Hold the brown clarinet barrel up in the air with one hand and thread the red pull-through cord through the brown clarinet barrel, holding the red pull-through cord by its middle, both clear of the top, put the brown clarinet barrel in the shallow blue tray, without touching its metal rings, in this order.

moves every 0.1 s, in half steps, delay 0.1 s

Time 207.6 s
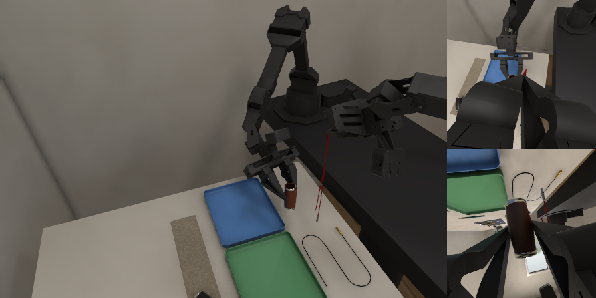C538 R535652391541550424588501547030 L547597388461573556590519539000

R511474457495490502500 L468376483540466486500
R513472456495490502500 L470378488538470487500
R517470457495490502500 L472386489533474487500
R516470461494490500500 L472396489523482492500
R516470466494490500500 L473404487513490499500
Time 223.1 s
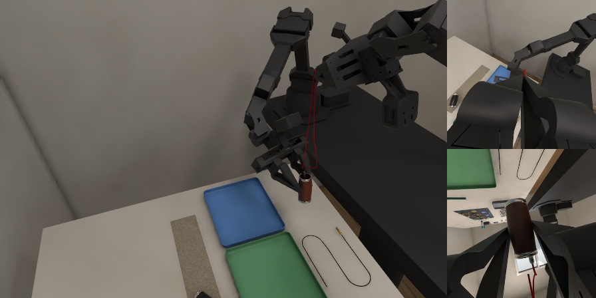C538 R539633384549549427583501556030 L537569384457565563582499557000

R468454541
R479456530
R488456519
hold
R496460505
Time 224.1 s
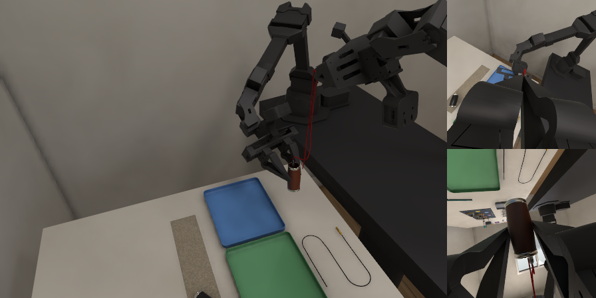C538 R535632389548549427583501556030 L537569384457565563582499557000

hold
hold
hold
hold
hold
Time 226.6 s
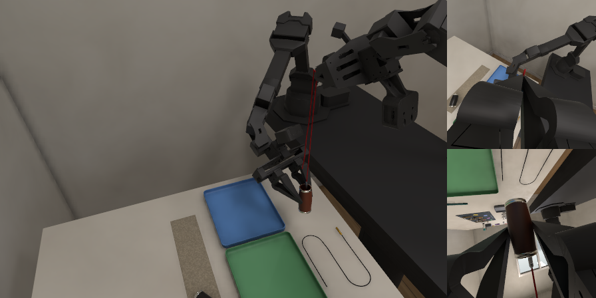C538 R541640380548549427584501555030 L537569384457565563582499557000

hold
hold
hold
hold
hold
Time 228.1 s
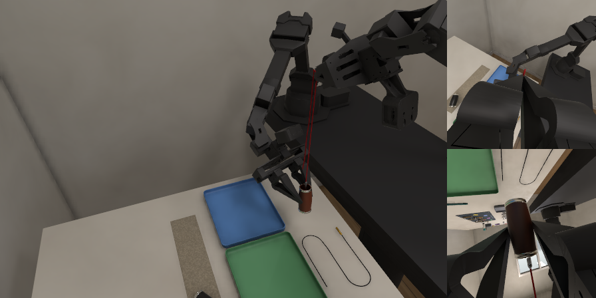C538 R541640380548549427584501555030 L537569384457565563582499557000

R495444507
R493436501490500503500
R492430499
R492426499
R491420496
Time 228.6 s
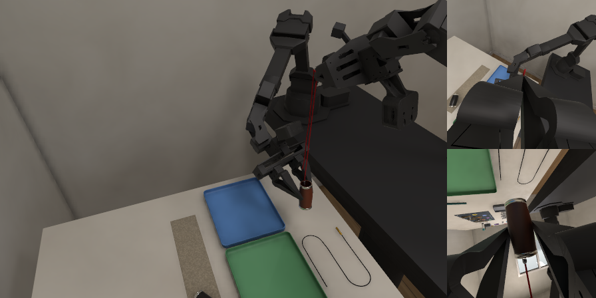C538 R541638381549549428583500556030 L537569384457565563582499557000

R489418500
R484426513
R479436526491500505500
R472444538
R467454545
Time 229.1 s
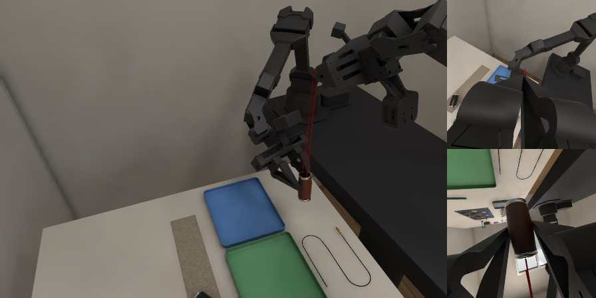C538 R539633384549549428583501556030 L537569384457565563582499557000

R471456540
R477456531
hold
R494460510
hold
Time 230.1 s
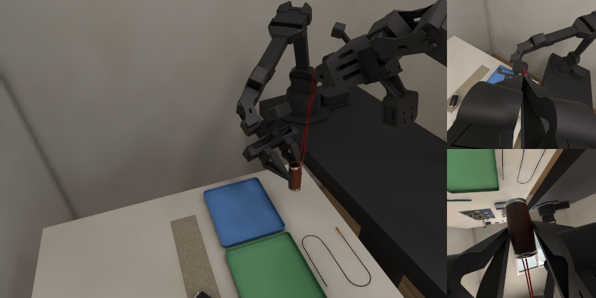C538 R536632390548549428583501556030 L537569384457565563582499557000

hold
hold
hold
hold
hold
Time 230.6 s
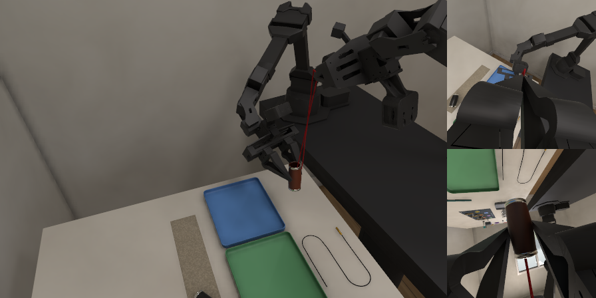C538 R536632390548549428583501556030 L537569384457565562582499557000

hold
hold
hold
hold
hold
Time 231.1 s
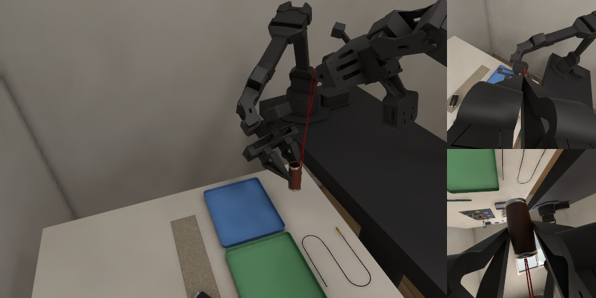C538 R536632390548549428583501556030 L537569384457565562582499557000

hold
hold
hold
hold
hold
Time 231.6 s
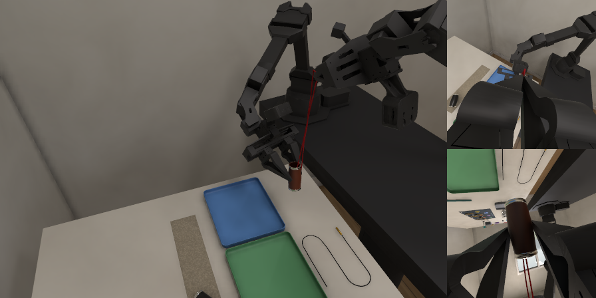C538 R536632390548549428583501556030 L537569384457565562582499557000

hold
hold
hold
hold
hold
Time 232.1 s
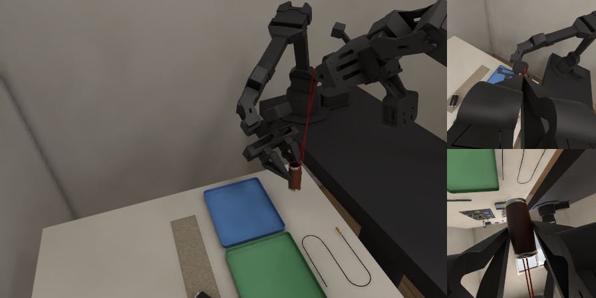C538 R536632390548549428583501556030 L537569384457565562582499557000

R485454511492502503500 L486506503505498504500
R472448521 L468532511507496505500
R453438537 L442564520510496508500
R437432548 L425584526511494509500
R429430553491502505500 L413588528511492509500
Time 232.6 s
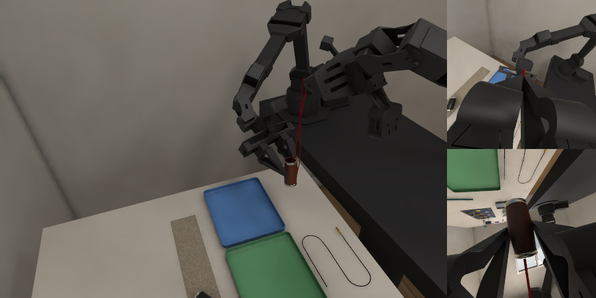C538 R531629394548549428583501556030 L531578387455562564581500558000

R429428553491502507500 L409580528511492509500
R429430553 L406562529513492512500
R432432550 L409542528514492514500
R440440543 L419518524514492514500
R452448534 L438496516512494513500
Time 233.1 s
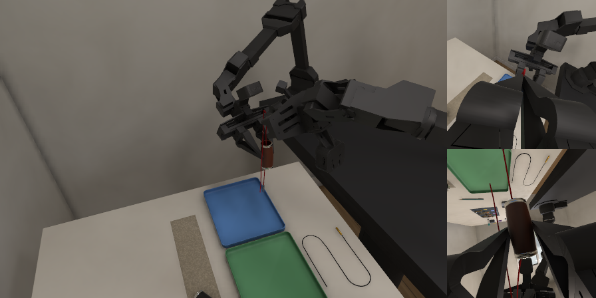C538 R518624404548549427583501555030 L514594393449556565578499562000

R470452520 L460482508
L478474502
L488470497
hold
R496458500
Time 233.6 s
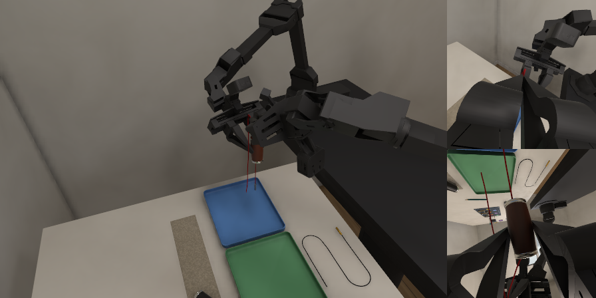C538 R515624406548549427583501555030 L509596395448554566578499563000

hold
hold
hold
hold
hold
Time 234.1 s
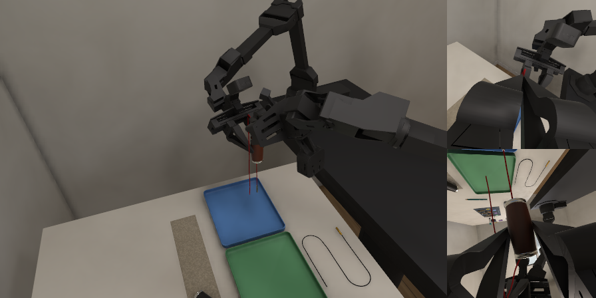C538 R515624406548549427583501555030 L509596395448554566578499563000

hold
hold
hold
hold
hold
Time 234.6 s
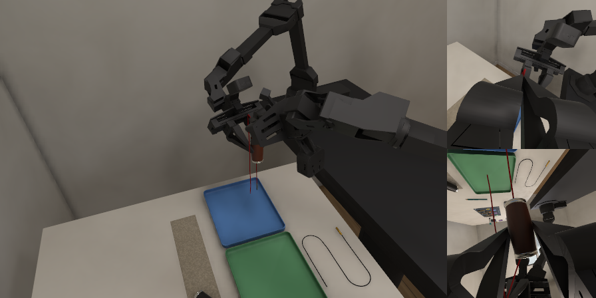C538 R515624406548549427583501555030 L509596395448554566578499563000

hold
hold
hold
hold
hold
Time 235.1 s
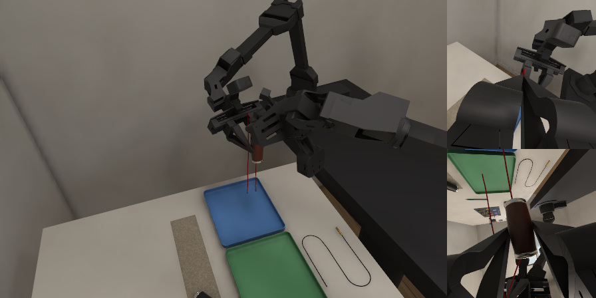C538 R515624406548549427583501555030 L509596395448554566578499563000

hold
hold
hold
hold
hold
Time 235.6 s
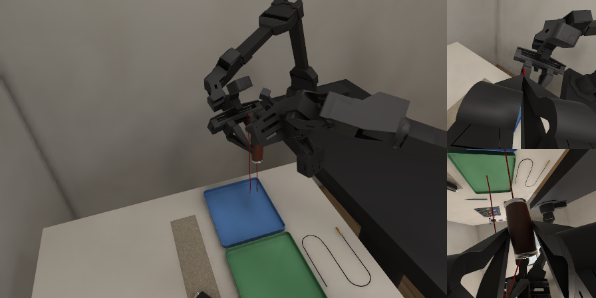C538 R515624406548549427583501555030 L509596395448554566578499563000

hold
hold
hold
hold
hold
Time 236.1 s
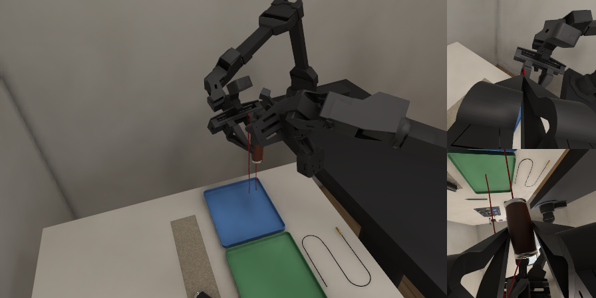C538 R515624406548549427583501555030 L509596395447554566578499563000

hold
hold
hold
hold
hold
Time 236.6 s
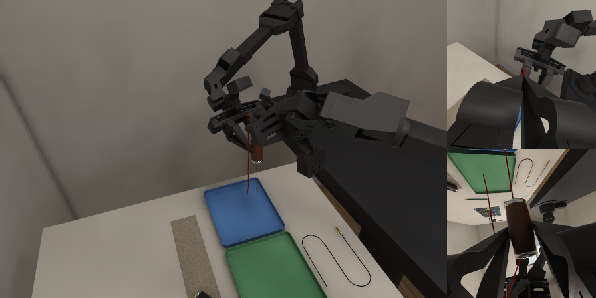C538 R515624406548549427583501555030 L509596395447554566578499563000

hold
hold
hold
hold
hold
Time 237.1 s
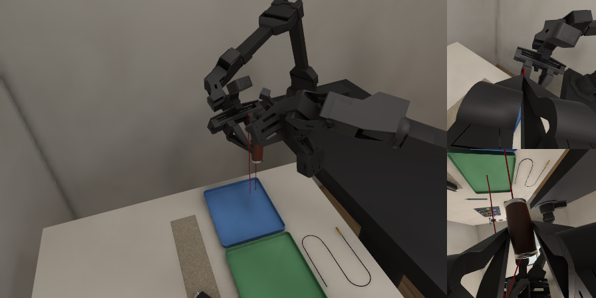C538 R515623406548549427583501555030 L509596395447554566578499563000

hold
hold
hold
hold
hold
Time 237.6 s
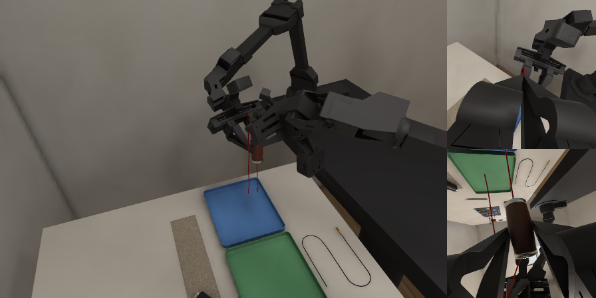C538 R515623406548549427583501555030 L509596395447554566578499563000

hold
hold
hold
hold
hold
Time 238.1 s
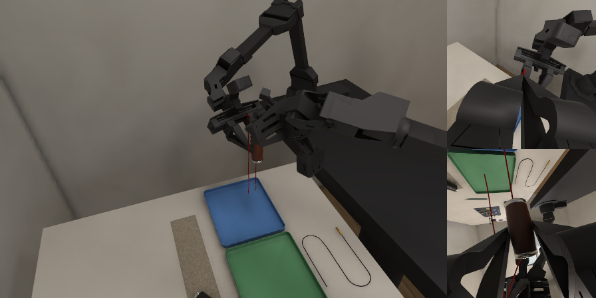C538 R515623406548549427583501555030 L509596395447554566578499563000

hold
hold
hold
hold
R494486498496504500500 L499474493503498508500
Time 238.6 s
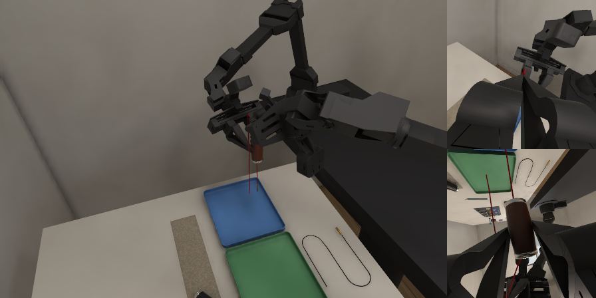C538 R515623406548549427583501555030 L509596395447554566578499563000

R495512496500510494500 L500482489
R495534496509520484500 L495506485
R497548497518532473500 L490528481502498505500
R496544500526546461500 L482546475500498504500
R495534502532556453500 L473564472499496502500
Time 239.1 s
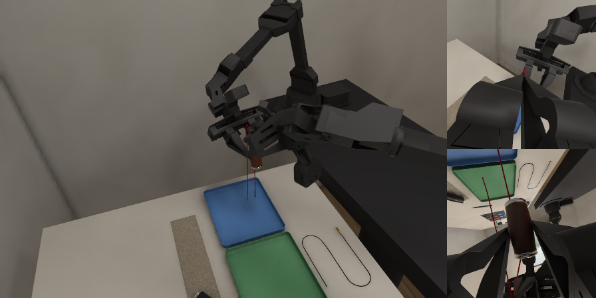C538 R514631407543550425590486542030 L508605394447555565578500563000

R493534506536564448500 L469574470500496500500
R492534510538566448500 L464586472499496497500
R488540513541568447500 L462588476
R485550516543568446500 L462586482498496499500
R481550520544568444500 L461582491
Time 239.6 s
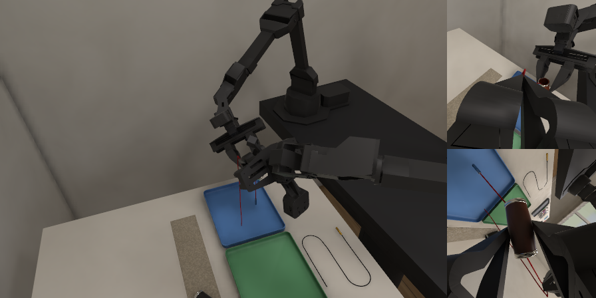C538 R511644409529560426583445489030 L502623390448557563577500564000

R475548524544568444500 L461576501497498501500
R469544524541570446500 L464574514497498503500
R462540524541570447500 L464568524496500505500
R462540524541570447500 L468566532496500505500
R464540524541568446500 L473566541497500503500
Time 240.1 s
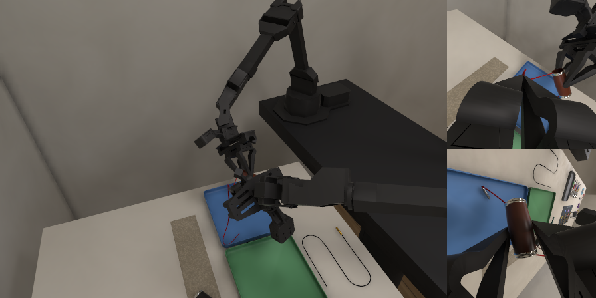C538 R507655414522572435537432437030 L495644391449562560576500565000

R466540521541568446500 L477564547497500501500
R468540520541568446500 L479560546499498502500
R472540515541568446500 L483552543499498502500
R476536512541566446500 L486542540499498504500
R478530506541566446500 L491530537499500504500
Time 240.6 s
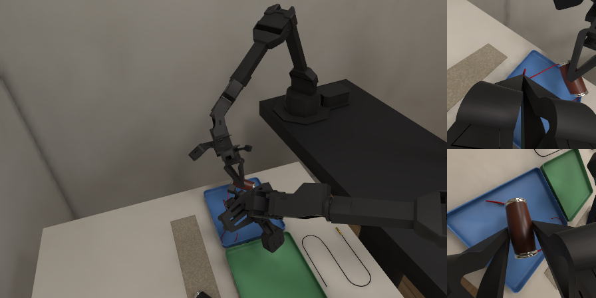C538 R503667419526582449475454415030 L493662397450565557575500566000

R481526505541566447500 L494520536499500504500
R481520503536558454500 L495510533
R484514502530548463500 L497500529500500504500
R486506498519534473500 L497490523500500504500
R486500497511524483500 L495482517
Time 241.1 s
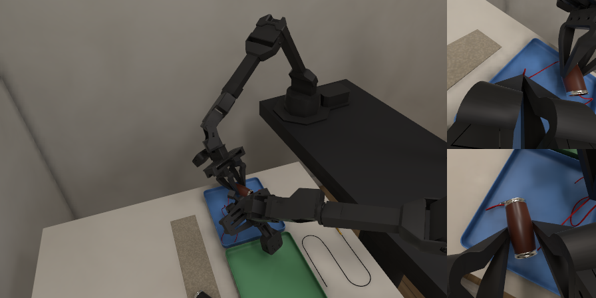C538 R503674421536584460433494426030 L493671402451568555575501566000

hold
R485488494 L493472512
hold
hold
hold
R488486493497502503516 L496466511504500506526
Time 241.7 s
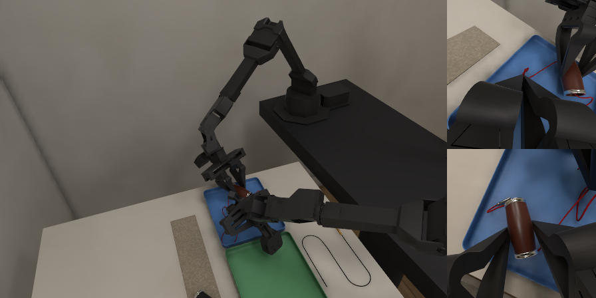C538 R502675421537584460430497428030 L493672402451568555575501566000

R488486493495500502500
hold
R488480493 L496462511
R486452492494502504500 L496434509
R481420493493502506500 L500400504506500507500
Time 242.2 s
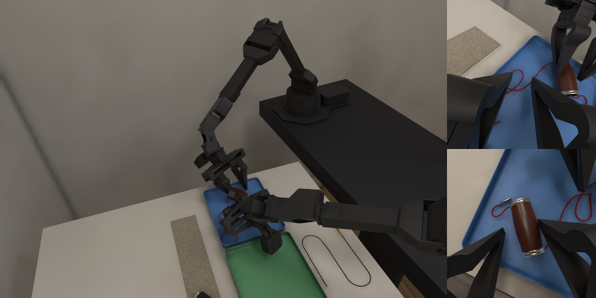C538 R503675421538584461431497428046 L493672402451568555575501566026

R477384499 L504364489
R468354504 L510328476506500511500
R461348517 L518320460
R457354526 L527330448507498509500
R459374527 L528354447
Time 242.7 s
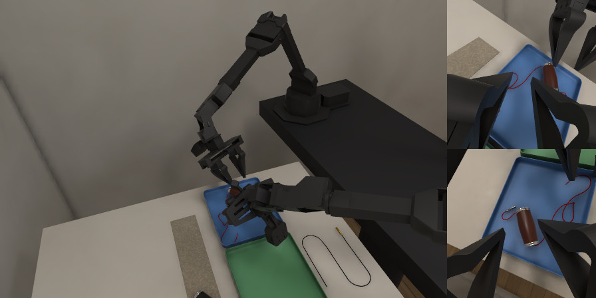C538 R500660423538584461431498428046 L497657399452568555576501565026

R465394523 L524378456
R473422513 L516406472
hold
hold
hold
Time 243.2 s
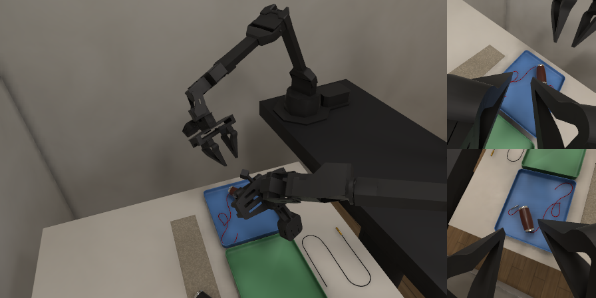C538 R496649427538584460431498428046 L502646392452568555575500566026

L495444496
R490460494
hold
hold
hold
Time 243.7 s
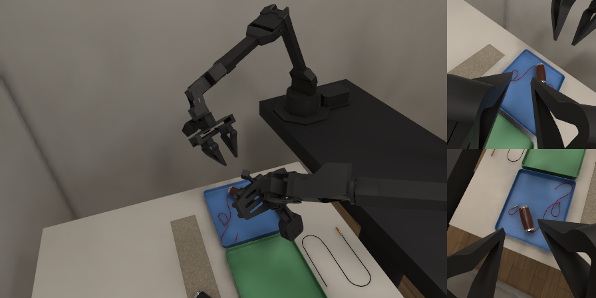C538 R496649427538584460431498428046 L502646392452568555575500566026

hold
hold
hold
hold
hold
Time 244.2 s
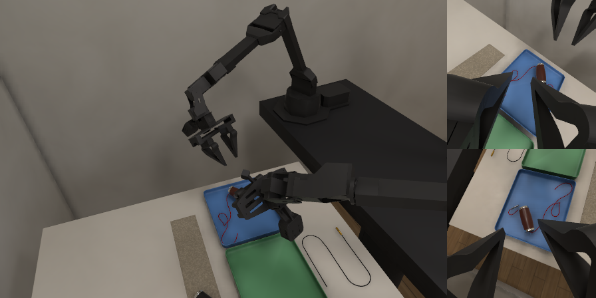C538 R496649427538584460431498428046 L502646392452568555575500566026

done
